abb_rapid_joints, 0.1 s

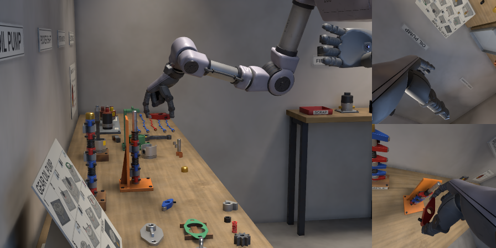R joints 2 20 105 -8 -89 52, 444 -450 256, -8 2 -100, 61 -79 -6, 51, tips 15 2 125, 24 90 126, 5 45 63, -12 43 55, -28 40 51. L joints -50 15 138 -90 -35 3, 294 366 472, 49 86 12, -87 49 6, 96, tips 15 12 123, 26 -105 124, 5 -106 125, -16 -106 122, -40 -102 103. Torso joints 689. Base. Camera 912 1210 504, -31 -94 -16, -95 32 0
T_ROB_R: MoveAbsJ [2.4,20.1,104.7,-8.3,-88.9,52.5], vmax, fine, tool0;
T_ROB_R: g_MoveTo 50.6;
T_ROB_R: Set_thumb [14.8,1.9,124.7];
T_ROB_R: Set_index [24.4,89.8,125.6];
T_ROB_R: Set_middle [5.0,45.2,62.8];
T_ROB_R: Set_ring [-11.8,43.3,55.4];
T_ROB_R: Set_little [-27.8,40.4,50.9];
T_ROB_L: MoveAbsJ [-50.2,15.1,138.1,-90.4,-35.2,2.8], vmax, fine, tool0;
T_ROB_L: g_MoveTo 96.0;
T_ROB_L: Set_thumb [15.0,12.0,123.1];
T_ROB_L: Set_index [25.9,-105.4,124.4];
T_ROB_L: Set_middle [5.0,-106.2,125.3];
T_ROB_L: Set_ring [-16.1,-106.4,121.7];
T_ROB_L: Set_little [-39.7,-102.0,103.2];
Set_torso [688.7];
Set_base [0.0,0.0,0.0];

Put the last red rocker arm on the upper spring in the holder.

T_ROB_R: MoveAbsJ [6.3,20.3,100.9,-12.5,-93.5,63.8], vmax, fine, tool0;
T_ROB_R: g_MoveTo 35.6;
T_ROB_R: Set_thumb [17.4,19.9,124.7];
T_ROB_R: Set_index [23.0,72.9,125.3];
T_ROB_R: Set_middle [5.0,45.3,62.8];
T_ROB_R: Set_ring [-11.7,42.8,55.7];
T_ROB_R: Set_little [-27.6,40.5,50.9];
T_ROB_L: MoveAbsJ [-50.1,15.0,138.1,-90.4,-35.2,2.8], vmax, fine, tool0;
